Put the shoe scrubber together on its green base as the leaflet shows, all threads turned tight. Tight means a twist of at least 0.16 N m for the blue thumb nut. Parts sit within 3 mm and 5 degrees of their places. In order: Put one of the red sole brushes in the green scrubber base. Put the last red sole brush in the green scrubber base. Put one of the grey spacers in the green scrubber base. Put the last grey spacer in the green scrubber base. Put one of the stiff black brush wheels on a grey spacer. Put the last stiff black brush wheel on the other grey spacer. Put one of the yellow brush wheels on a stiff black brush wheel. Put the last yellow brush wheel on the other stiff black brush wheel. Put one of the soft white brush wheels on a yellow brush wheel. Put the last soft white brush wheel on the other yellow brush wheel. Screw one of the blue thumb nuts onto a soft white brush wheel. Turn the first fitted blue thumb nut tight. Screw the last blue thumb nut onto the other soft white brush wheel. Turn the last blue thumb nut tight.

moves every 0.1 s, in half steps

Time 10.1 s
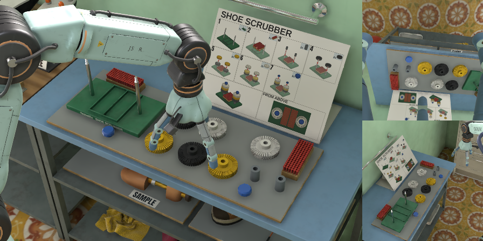C543 R497734486500600499442500581142t500418647i571541647m429541647e423640451

Rt500501500i502501499m498501499
Ri508505495m492505495
Rt500519506
Rt500522506
Rt500522506
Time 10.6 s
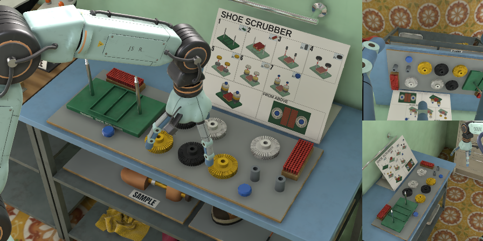C543 R497734486500600499442500581142t500436652i578545642m422545642e423640451

Rt500526502
Rt500528499i501500500m499500500
Rt500528497
Rt500526494
Rt500525492
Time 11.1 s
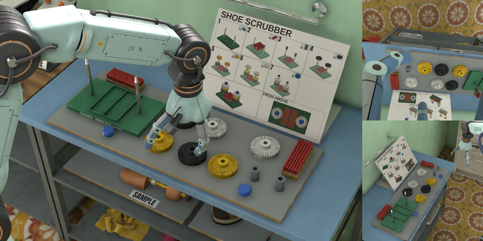C543 R497734486500600499442500581121t500477650i579546642m421546642e423640451

Rt500524490
Rt500523487
Rt500521484
Rt500520481
Rt500517480 B504501502
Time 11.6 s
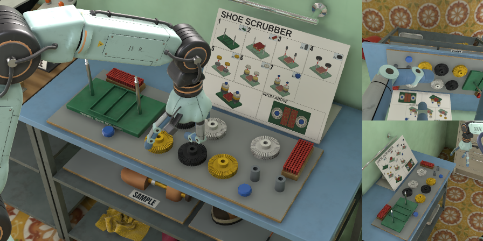C543 R497734486500600499442500581114t500512627i579546642m421546642e423640451

Rt500514480 B514504509
Rt500512484 B528507517
Rt500510489 B541510524
Rt500506495 B551513530
Rt500503499 B555515533
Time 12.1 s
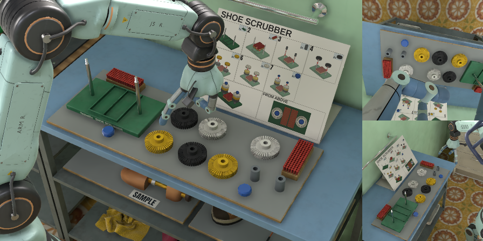C543 R506734511500600499435500576125t500528607i579546642m421546642e433640467

Rt500501502 B556516534
B554515532
B548513529
Rt500499495 B539510523
Rt500499497 B527507516
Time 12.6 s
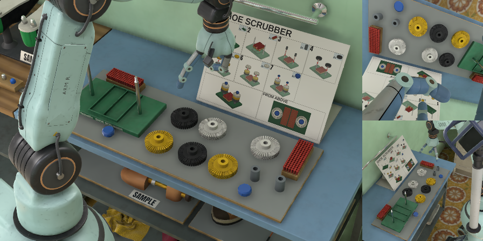C543 R514734544500600499427501569125t500529606i579546642m421546642e447640493

Rt500499498 B512503508
Rt500499497
hold
Rt500500496
hold
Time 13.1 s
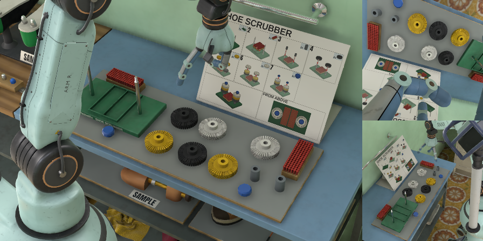C543 R514734545500600499427500568125t500528602i579546642m421546642e448640496

hold
Rt500500501
hold
hold
hold
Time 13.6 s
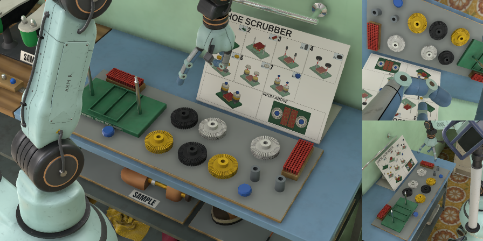C543 R514734546500600499427500568125t500528602i579546642m421546642e448640496

R508508501t500500499
R518518500500504500500t500500498
R534534501500516500500
R547550504500532500500t500500501
R557558505500558500500
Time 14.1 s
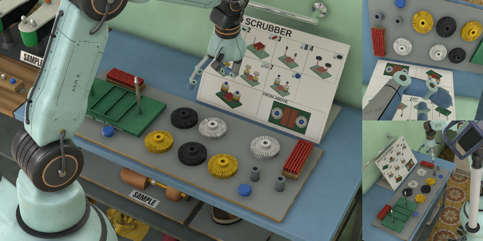C543 R523742546499600499441500581125t500528601i579546642m421546642e455643500

R561562505500582500500
R558558503500594498500
R554554503500598498500
R552554503502600498500t500500499
R552554503502600498500t500500498
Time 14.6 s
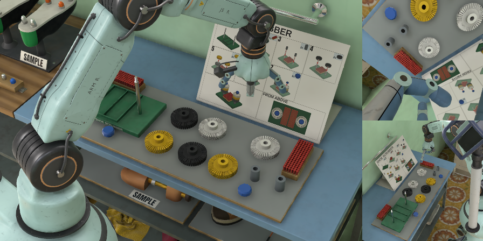C543 R538758547500600499527501596125t500528602i579546642m421546642e470654507

R552554503500600500500t500500499
R552554503500602500500
R551556504502602498500t500500501
R549556504502600498500t500500501
R547558504502600500500t500500501
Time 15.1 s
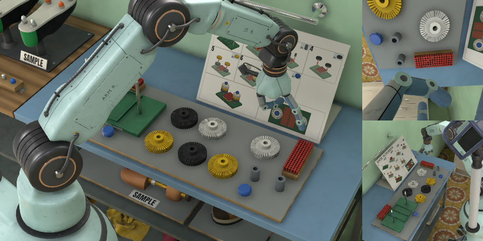C543 R552774548499600500594501533125t500528602i579546642m421546642e483667511

R545562504500600500500t500500499
R543568504500596500500t500500498
R540574503502588498500t500500499
R534576501502568498500
R524570502500544498500t500500501
